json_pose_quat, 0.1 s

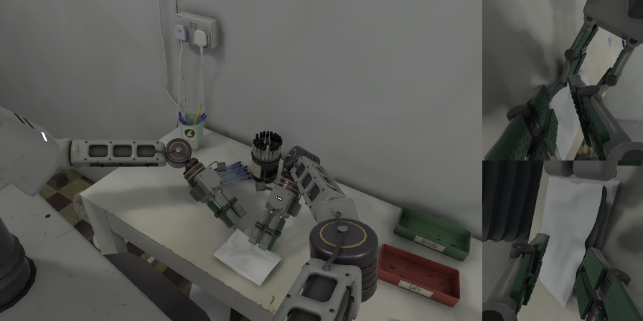R 521 4 41, -74 -5 -67, 67 4 -75, 42. L 521 108 59, 5 -85 -53, 4 -53 85, 25. Camera 30 -288 770, 61 47 -63, 63 -77 4
{"right": {"position": [0.521, 0.004, 0.041], "rotation": [0.276, -0.625, -0.665, 0.301], "gripper": 0.042}, "left": {"position": [0.521, 0.108, 0.059], "rotation": [0.485, 0.874, 0.028, 0.012], "gripper": 0.025}}

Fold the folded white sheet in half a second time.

{"right": {"position": [0.521, 0.004, 0.040]}, "left": {"position": [0.520, 0.108, 0.043], "rotation": [0.492, 0.870, 0.027, 0.011]}}
